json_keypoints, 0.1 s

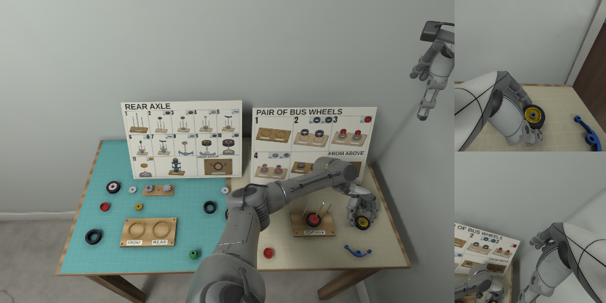R 604 47 554, 0 0 -100, 100 0 0, 104, tips 9 -10 133, 25 112 135, 7 113 135, -11 113 131. L 602 -50 17, -53 -38 -76, -59 81 1, 33, tips 13 -16 134, 16 -82 136, 7 -47 80, -11 -44 71. Base. Camera 80 224 908, 55 25 -80, 40 -92 -1
{"right": {"points": [604.3, 46.7, 674.0, 542.3, 46.5, 554.1, 666.0, 46.5, 553.9], "thumb": [8.8, -10.0, 133.1], "index": [24.9, 112.2, 134.9], "middle": [6.5, 112.7, 135.3], "ring": [-11.4, 113.1, 131.3]}, "left": {"points": [665.3, -4.9, 108.9, 586.6, -28.6, 17.6, 617.7, -71.3, 17.2], "thumb": [12.8, -15.5, 134.4], "index": [16.3, -81.8, 135.7], "middle": [6.6, -47.3, 79.9], "ring": [-10.9, -43.7, 71.0]}, "base": [0.0, 0.0, 0.000]}

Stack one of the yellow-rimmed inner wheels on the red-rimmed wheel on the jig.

{"right": {"points": [605.3, 46.4, 673.7, 543.1, 46.1, 553.9, 666.8, 46.1, 553.5]}, "left": {"points": [665.3, -5.1, 107.2, 591.9, -36.1, 15.6, 612.9, -65.0, 15.6], "thumb": [13.6, -19.4, 134.3], "index": [16.8, -74.6, 135.2], "middle": [6.6, -47.0, 79.2], "ring": [-10.9, -43.7, 70.1]}, "base": [-0.1, 0.0, 0.000]}
